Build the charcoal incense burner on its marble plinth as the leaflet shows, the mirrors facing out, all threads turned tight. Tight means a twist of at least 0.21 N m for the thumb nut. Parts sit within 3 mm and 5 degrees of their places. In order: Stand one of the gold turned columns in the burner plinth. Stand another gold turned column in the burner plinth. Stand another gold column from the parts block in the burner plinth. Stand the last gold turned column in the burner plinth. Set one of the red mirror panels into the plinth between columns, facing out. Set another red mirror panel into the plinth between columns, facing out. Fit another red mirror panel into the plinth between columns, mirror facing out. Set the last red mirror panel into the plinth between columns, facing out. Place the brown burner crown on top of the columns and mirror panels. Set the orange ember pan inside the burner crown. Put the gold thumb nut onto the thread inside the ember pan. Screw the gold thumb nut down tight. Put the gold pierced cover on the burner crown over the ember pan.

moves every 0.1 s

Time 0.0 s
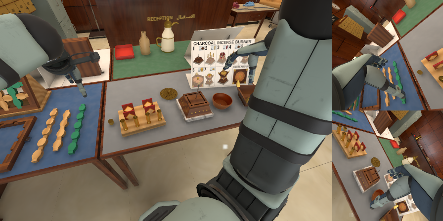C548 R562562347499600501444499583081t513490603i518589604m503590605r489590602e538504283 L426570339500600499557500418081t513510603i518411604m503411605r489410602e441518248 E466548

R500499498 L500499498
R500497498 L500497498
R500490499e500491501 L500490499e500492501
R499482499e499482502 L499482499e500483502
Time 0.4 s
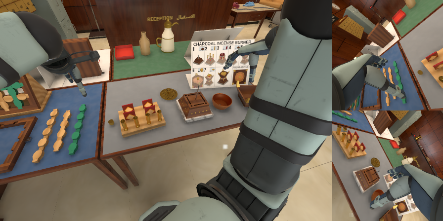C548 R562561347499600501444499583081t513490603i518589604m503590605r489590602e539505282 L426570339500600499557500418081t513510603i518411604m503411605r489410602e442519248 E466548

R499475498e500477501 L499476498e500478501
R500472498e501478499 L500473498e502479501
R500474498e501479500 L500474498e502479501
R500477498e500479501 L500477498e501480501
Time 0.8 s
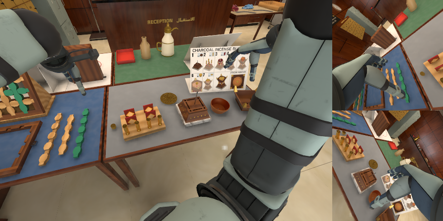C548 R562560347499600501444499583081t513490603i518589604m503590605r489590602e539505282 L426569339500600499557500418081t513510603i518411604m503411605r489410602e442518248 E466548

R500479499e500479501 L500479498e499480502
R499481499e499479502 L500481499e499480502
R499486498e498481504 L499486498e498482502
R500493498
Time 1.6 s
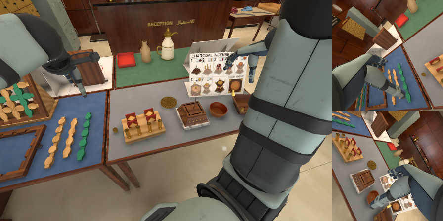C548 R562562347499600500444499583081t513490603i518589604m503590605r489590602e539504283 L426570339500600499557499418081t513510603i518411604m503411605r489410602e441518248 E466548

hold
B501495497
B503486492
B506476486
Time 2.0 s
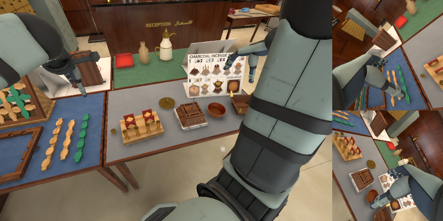C548 R562561347500600501444499583081t513490603i518589604m503590605r489590602e540504284 L427570339500600500557500418081t513510603i518411604m503411605r489410602e443518249 E466548

B508467480
B510459475
B511452472
B512447469
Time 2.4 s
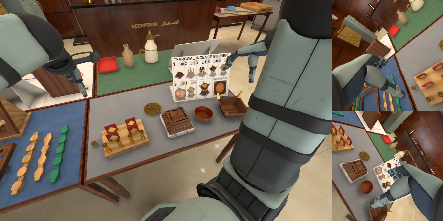C548 R562562347500600500444499583081t513490603i518589604m503590605r489590602e536504281 L426570339500600499557499418081t513510603i518411604m503411605r489410602e440518245 E466548

B512442466
B513440464
B513439463
B513439464
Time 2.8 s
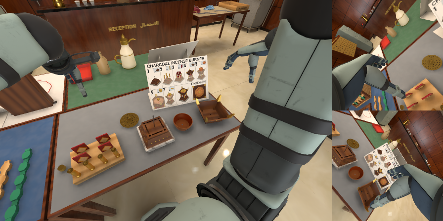C548 R562562347499600500444499583081t513490603i518589604m503590605r489590602e539504282 L426570338500600499557499418081t513510603i518411604m503411605r489410602e441518248 E466548

B513440465
B512445467
B511450470
B510456474
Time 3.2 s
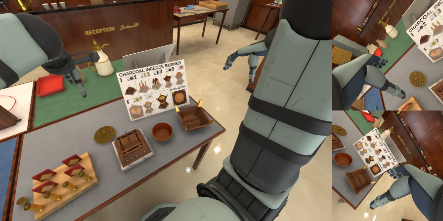C549 R562562346499600500444499583081t513490603i518589604m503590605r489590602e536504280 L426570338500600499557499418081t513510603i518411604m503411605r489410602e439517244 E466548

B508464479
B506472483
B505481489
B503491494
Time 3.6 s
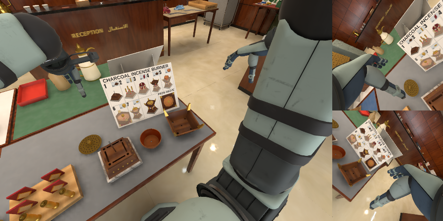C549 R561562346499600500444499583081t513490603i518589604m503590605r489590602e537504281 L426570338500600499557500418081t513510603i518411604m503411605r489410602e439517246 E466548

hold
hold
hold
hold
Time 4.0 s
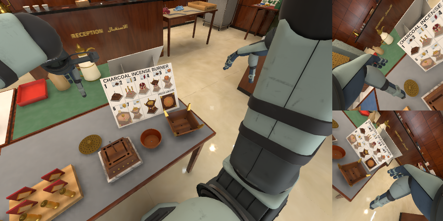C548 R562561347500600501444499583081t513490603i518589604m503590605r489590602e539504283 L426570339500600500557500418081t513510603i518411604m503411605r489410602e442517248 E466548

hold
hold
hold
hold
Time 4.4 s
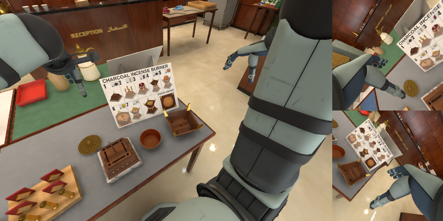C548 R562562347499600500444499583081t513490603i518589604m503590605r489590602e538504282 L426570338500600499557499418081t513510603i518411604m503411605r489410602e441518248 E466548

hold
hold
E504501
E524505
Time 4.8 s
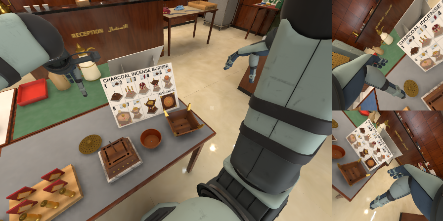C549 R563562346499600500445499583081t513490603i518589604m503590605r489590602e539504282 L427570339500600499556499417081t513510603i518411604m503411605r489410602e442518248 E466548

E555511
E587518
E606522
E606522
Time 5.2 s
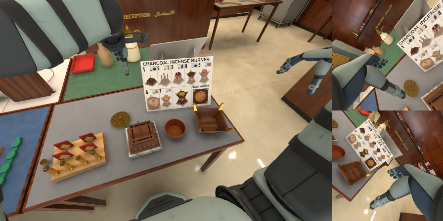C553 R600560319500600501477499597081t513490603i518589604m503590605r489590602e555502267 L470569359500600499524499403081t513510603i518411604m503411605r489410602e452516268 E486552

E585518
E552511
hold
hold
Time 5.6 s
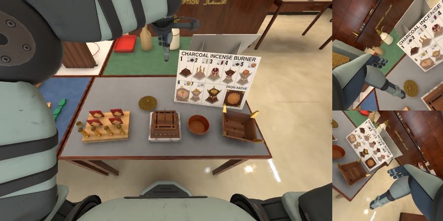C555 R617559294500600501500499600081t513490603i518589604m503590605r489590602e562501254 L500568363500600499501499400081t513510603i518411604m503411605r489410602e462515279 E500555

hold
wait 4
Rr500497501
Ri501500500m501500500r500480499
Ri502500500r501451484
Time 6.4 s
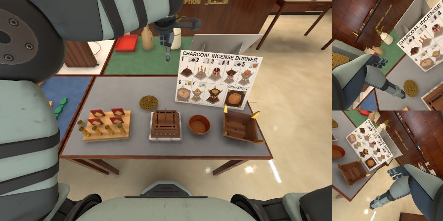C556 R618559293500600501500499600081t513490603i518589604m504590605r489578603e562501254 L501568363500600499500499400081t513510603i518411604m503411605r489410602e462515280 E500555

Rm502500500r502449462
Rr502465457
hold
hold
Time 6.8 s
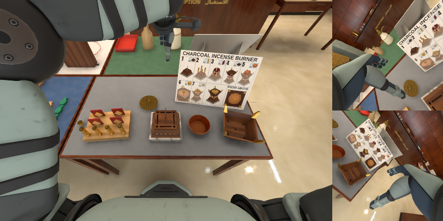C556 R618559293500600501500499600081t513489603i520589604m505590605r491533560e562501254 L501568363500600499500499400081t513510603i518411604m503411605r489410602e462515280 E500555

Rr500500495
Rr500501497
Lr500503501
Li501500500m501500500r500520500
Rr500500499 Li502500500r501549484
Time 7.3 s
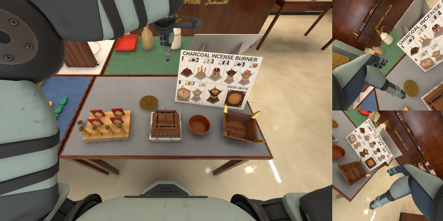C556 R618559293500600501500499600081t513489603i520589604m505590605r491534556e562501254 L501568363500600499500499400081t513510603i518411604m504411605r489415603e462515280 E500555

Lm502500500r502552463
Lr502535457
hold
hold
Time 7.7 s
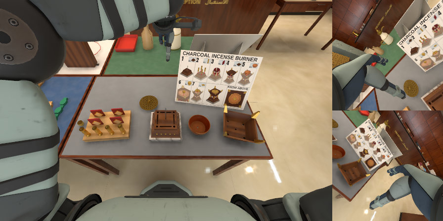C556 R618559293500600501500499600081t513489603i520589604m505590605r491534555e562501254 L501568363500600499500499400081t513510603i520411604m505411605r491467562e462515280 E500555

Lr500500495
L496502497500501500500t500498501i500505501m500502500r500499496
L490508493500505500500t500495501i500506501m500505500
L480516486500510500500t500493501i500507501m500507500r500500498
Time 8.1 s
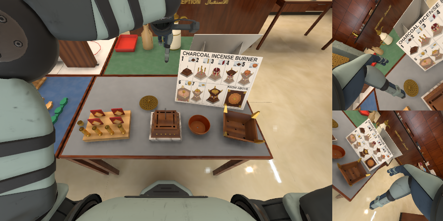C556 R618559293500600501500499600081t513489603i520589604m505590605r491534555e562501254 L499569362499600499497499400081t513509604i520415605m505412605r491466556e459514279 E500555

L467527477500518500500t500491501i500507500m500509500
L458535470500525500500t500490500i500509500m500510500
L455540467500529500500t500489500i500510500m500511500
L457541467500531500500t500489500i500511500m500511500
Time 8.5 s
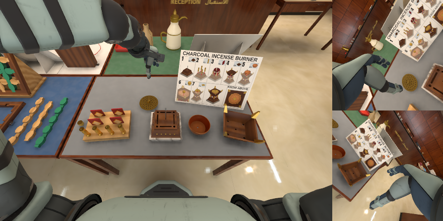C556 R618559293500600501500499600081t513489603i520589604m505590605r491534555e562501254 L484583351499600500465500406060t513497605i520425605m505424605r491466555e433513277 E500555

L458541467500533500500t500489500i500510500m500511500
L458540468500534500500t500493500i500503500m500503500
L457541468499534500500t500501500
L456541468499533500500t499500500i500502500m500502500
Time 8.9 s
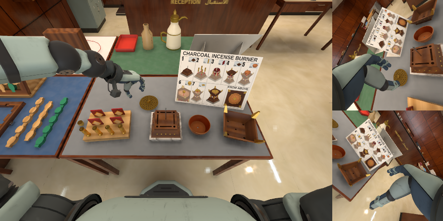C556 R618559294500600501500499600081t513489603i520589604m505590605r491534555e563501254 L469599339500600500429500429043t513488605i520433605m505432605r491466555e407522272 E500555

L456542468500532500500t500497500m500502500e461531490
L459542469500530501500t501482497i500509499m500509498r500500498e469528493
L464544473500526501500t500499500i500501500m500501500r500500501e481523499
L472541479500521501500t500501500m500501500r500500501e490518504
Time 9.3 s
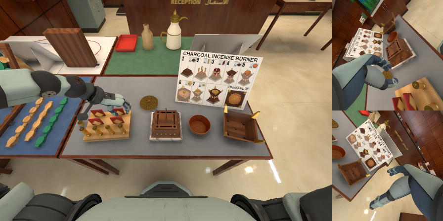C555 R618559294500600501500499600081t513489603i520589604m505590605r491534555e563501254 L450620325500600500404500472029t513479604i520439605m505437604r491466554e394534269 E500555

L483532487500512500500r500500501e496514507
L493520494500505500500e499509507
L498509498t500501500
L500502499
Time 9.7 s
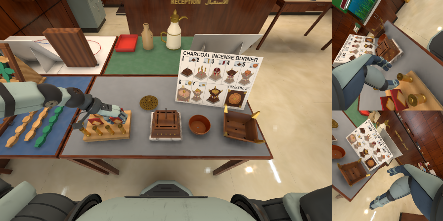C556 R618559294500600501500499600081t513489603i520589604m505590605r491534555e563501254 L446629321501600500401501483037t513485604i520436605m505436605r491466556e392538271 E500555

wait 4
L500499499
hold
hold
L500506498
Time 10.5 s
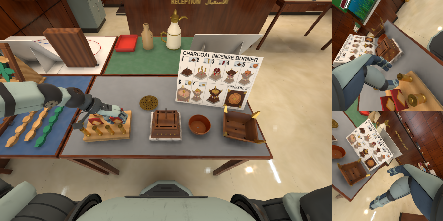C556 R618559294500600501500499600081t513489603i520589604m505590605r491534555e563501254 L446629321500600500402500483037t513486604i520435605m505436605r491466555e392538271 E500555

L500513499
L500520499i500501500m500501500
L500524499t500498500i500502500
L500526499t500499500i500501500m500500501
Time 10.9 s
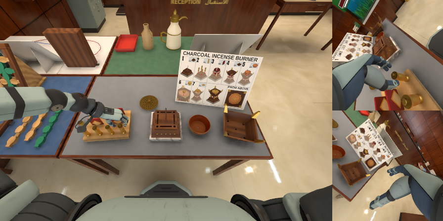C556 R618559294500600501500499600081t513489603i520589604m505590605r491534555e563501254 L445637321500600500402500483037t513485604i520436605m505436605r491466555e393542275 E500555

L500524499t500494500i500503500m500502500r500500499
L500519499t500499500i500502500m500501500r501500500
L500512499500500500500t500497500i500503500m500504500r501500500
L500505499t500494499i500504499m500504499r500499500
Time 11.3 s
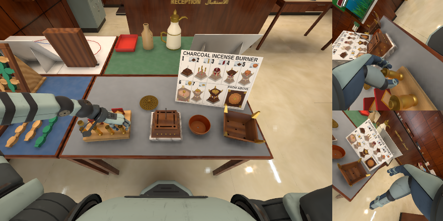C556 R618559293500600501500499600081t513489603i520589604m505590605r491534555e563501254 L445646321500600500402500483031t513482604i520439605m505438605r492466555e394546279 E500555

L500501499t500499500i500502500m500501500r499500500
Lt500499500m500501500
Lt500502500
Lt500500501i500501500m500501500
L500499500t500498500
Lt500493499i500504499m500503499r500500499
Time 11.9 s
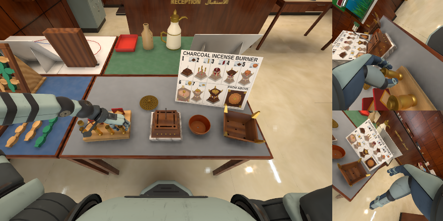C556 R618559293500600501500499600081t513489603i520589604m505590605r491534555e563501254 L445646321500600500402500483027t513480605i520441605m505440605r491466555e394546279 E500555

Lt500498500i500503500m500503500r501500500
Lt500496500i500504500m500504500
Lt500502500i500503500m500504500r500500501
Li500504500m500504500
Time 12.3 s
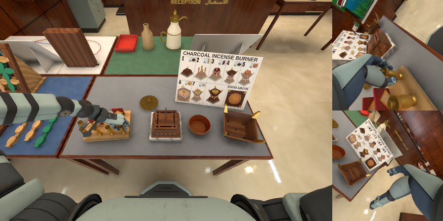C556 R618559293500600501500499600081t513489603i520589604m505590605r491534555e563501254 L445646321500600500402500483019t513477604i520446605m505444605r492466555e394546279 E500555

Lt500502500i500504500m500504500
Li500504500m500504500
Li500499500m500504500
Lm500505500
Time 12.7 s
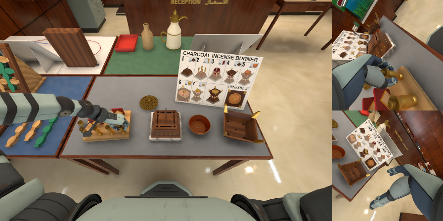C556 R618559293500600501500499600081t513489603i520589604m505590605r491534555e563501254 L445646321500600500402500483018t512479604i520448605m505449605r491466556e394546279 E500555

Lt500496500i500502500m500501500
Lt501490498i500506499m500503498r500500498
Lt501488497i499507498m500503498
Lm500505497r500500497
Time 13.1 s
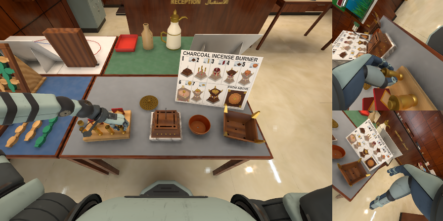C556 R618559293500600501500499600081t513489603i520589604m505590605r491534555e563501254 L445646321500600500402500483015t513477604i520449605m505449605r491466554e394546279 E500555

Lt501488497i499506498m499506497
Lr500500498
Lr500500498
Lr500500498
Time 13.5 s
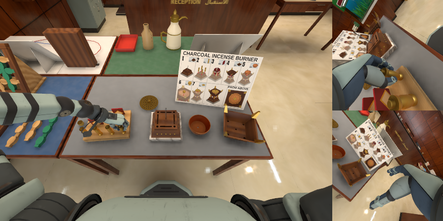C556 R618559293500600501500499600081t513489603i520589604m505590605r491534555e563501254 L445646321500600500402500483014t513476604i520449605m505449605r491466552e394546279 E500555

L500498499
L500494499t500489497r500500498
L500488500
L503480501
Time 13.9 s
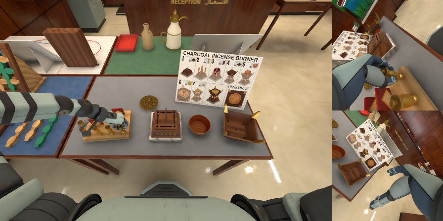C556 R618559293500600501500499600081t513489603i520589604m505590605r491534555e563501253 L445645321500600500402500483014t513476604i520449605m505449605r491466550e394545278 E500555

L509474504r500499498
L524470514t501487496i498507497m500506497
L540470524t501485495i498508497m500507497
L552476530t501483495m500508497r500499499e533493529
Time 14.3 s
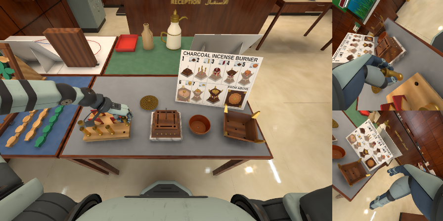C555 R618559294500600501500499600081t513489603i520589604m505590605r491534555e563501254 L455632328500600500402500483014t512476604i520450605m505449605r491465548e400539281 E500555

L557483531e539498533
L560486527500500500500i499508497r500499499e542500531
L563487521m500508496e544501528
L565487514e544502524
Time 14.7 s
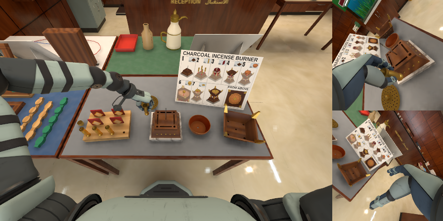C556 R618559293500600501500499600081t513489603i520589604m505590605r491534555e563501253 L479627339499600499401499483013t512476604i520450605m505449605r491464547e416538293 E500555

L565488509
L561492506
L555497504
L538503501
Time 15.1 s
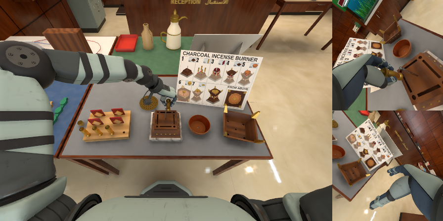C556 R618559293500600501500499600081t513489603i520589604m505590605r491534555e562501253 L505624343499600499402499483013t512476604i520450605m505449605r491464547e435540300 E500555

L519507500
L505505500
L500502499
hold
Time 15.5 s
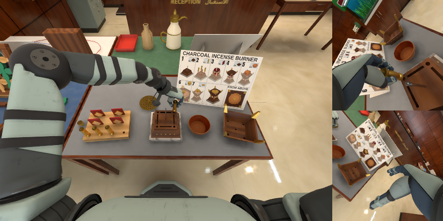C556 R618559293500600501500499600081t513489603i520589604m505590605r491534555e562501253 L511626343499600500402499483013t512476604i520450605m505449605r491464547e439542302 E500555

hold
hold
hold
L498498499
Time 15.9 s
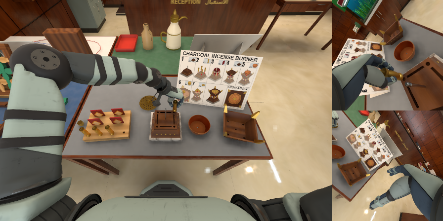C556 R618559293500600501500499600081t513489603i520589604m505590605r491534555e562501253 L511626343499600500402499483013t512476604i520450605m505449605r491464547e439542302 E500555

hold
hold
hold
L499499499
L498501499
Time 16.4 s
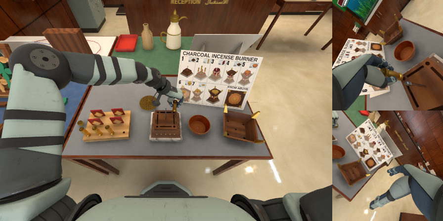C556 R618559293500600501500499600081t513489603i520589604m505590605r491534555e562501253 L510626343499600500402499483013t512476604i520450605m505449605r491464547e439542302 E500555

L497503499
L497503499
L497503499
L498503499
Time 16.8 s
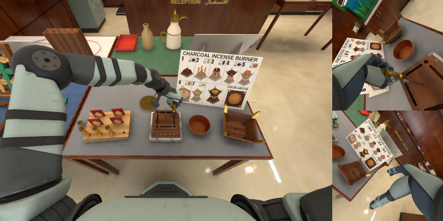C556 R618559293500600501500499600081t513489603i520589604m505590605r491534555e562501253 L510628343499600500402499483013t512476604i520450605m505449605r491464547e439542302 E500555

L499503499
L499503499
L499503499
L499503499
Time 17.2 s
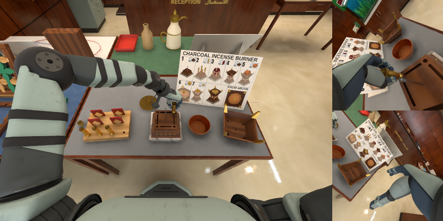C556 R618559293500600501500499600081t513489603i520589604m505590605r491534555e562501253 L510630343499600500402499483013t512476604i520450605m505449605r491464547e439544303 E500555

L499503499
L499503499
L499503499
hold
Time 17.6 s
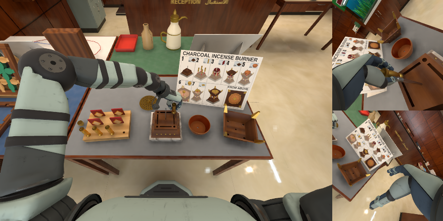C556 R618559293500600501500499600081t513489603i520589604m505590605r491534555e562501253 L510632343499600500402499483013t512476604i520450605m505449605r491464547e439545303 E500555

hold
hold
L499500499t501491498i499504499m500504499
Lt500499500i500501500m500501500
Lt500501500i500499500m500499500
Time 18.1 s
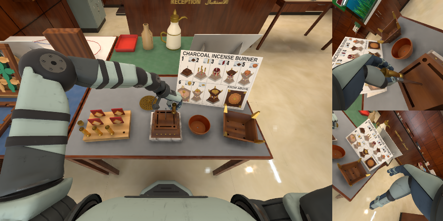C556 R618559293500600501500499600081t513489603i520589604m505590605r491534555e562501254 L510632344499600500402499483016t512477605i520449605m505448605r491464547e439545304 E500555

hold
Lt500501500i500499500m500499500
Li500499500m500499500
Lt500505500i500495500m500494500
Li500492500m500492500r500501504
Lt500503500
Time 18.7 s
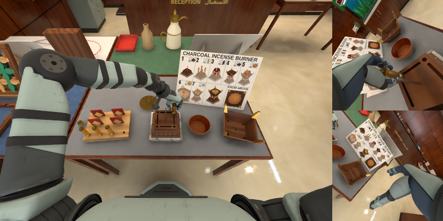C556 R618559293500600501500499600081t513489603i520589604m505590605r491534555e562501253 L510632344499600500402499483027t512481605i520443605m505442605r491465548e440545303 E500555

Li500496500m500497500r500501504
Lt501499500r500501505
hold
L499493499r500501504
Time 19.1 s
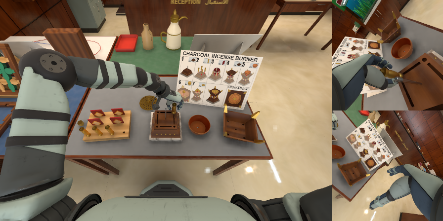C556 R618559293500600501500499600081t513489603i520589604m505590605r491534555e562501253 L510632344499600500402499483028t513481605i520440605m505440605r491466554e440545304 E500555

L499482499
L498465498
L496447497
L482449493t500502500i500499500m500499500
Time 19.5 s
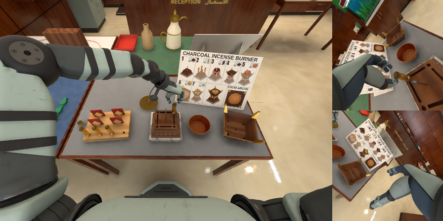C556 R618559293500600501500499600081t513489603i520589604m505590605r491534555e562501253 L508615343499600500402500483028t513481605i520440605m505440605r491467555e437537299 E500555

L460469488e464482480
L442491483t500504500i500497500m500497500e452492480
L435506481
L434513481i500497500m500497500
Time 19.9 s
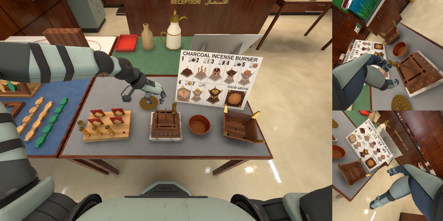C556 R618559293500600501500499600081t513489603i520589604m505590605r491534555e563501253 L485613336500600500402500483034t513484605i520437605m505437605r491467555e419531290 E500555

L435515481t500502500
L435514480
L435514480
L435514480e462512468
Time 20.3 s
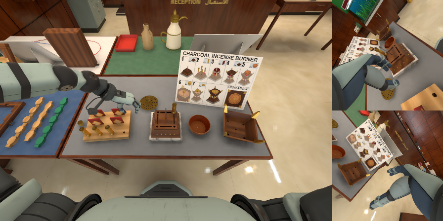C556 R618559293500600501500499600081t513489603i520589604m505590605r491534555e563501254 L461618329500600500402500483037t513485605i520436605m505436605r491467555e401533278 E500555

L435514480
L439517481
L445522484
L461524489
